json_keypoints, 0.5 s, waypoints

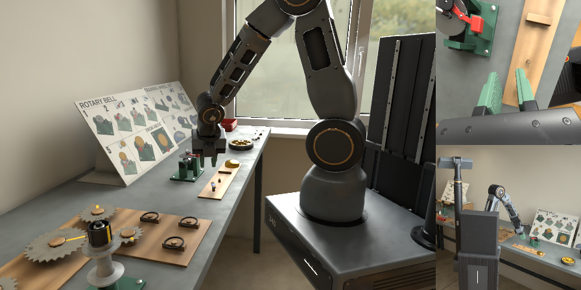R 286 -295 909, -4 -41 -91, -99 14 -2, 24. Base. Camera 463 529 1206, -24 -93 -28, -97 25 -2
{"arm": {"points": [291.0, -245.3, 1018.0, 307.6, -297.9, 909.2, 264.5, -291.8, 908.4]}, "base": [0.0, 0.0, 0.000]}

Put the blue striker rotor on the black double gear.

{"arm": {"points": [282.3, -220.3, 990.6, 301.1, -264.6, 878.6, 257.9, -259.8, 877.8]}}
